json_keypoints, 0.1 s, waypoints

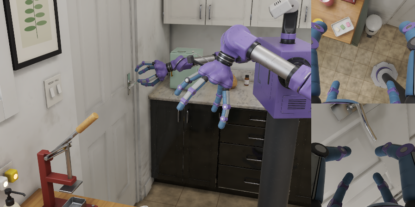R 703 -592 1099, 94 -12 -33, 4 97 -23, 80, tips 0 -50 179, 49 0 179, 0 49 179, -49 0 179. L 468 405 1262, 43 0 -90, 63 -72 30, 195, tips 0 110 179, 110 0 179, 0 -110 179, -110 0 179. Camera 639 1608 1716, -1 -94 -34, -100 2 -1
{"right": {"points": [591.0, -577.5, 1138.1, 701.3, -640.2, 1110.1, 705.5, -543.4, 1087.0], "thumb": [0.0, -49.8, 179.0], "index": [49.4, 0.0, 178.6], "middle": [0.0, 49.4, 178.6], "ring": [-49.5, 0.0, 178.6]}, "left": {"points": [415.6, 405.7, 1369.8, 535.2, 328.1, 1294.5, 400.3, 482.8, 1228.9], "thumb": [0.0, 109.8, 178.8], "index": [109.9, 0.0, 178.8], "middle": [0.0, -109.9, 178.8], "ring": [-109.9, 0.0, 178.8]}}

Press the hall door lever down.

{"right": {"points": [594.1, -575.8, 1147.0, 697.6, -646.7, 1113.2, 703.8, -552.6, 1081.3], "thumb": [0.0, -50.0, 179.1], "index": [50.0, 0.0, 179.4], "middle": [0.0, 50.1, 179.4], "ring": [-50.1, 0.0, 179.4]}, "left": {"points": [415.6, 406.0, 1369.7, 535.2, 328.4, 1294.5, 400.4, 483.0, 1228.9]}}
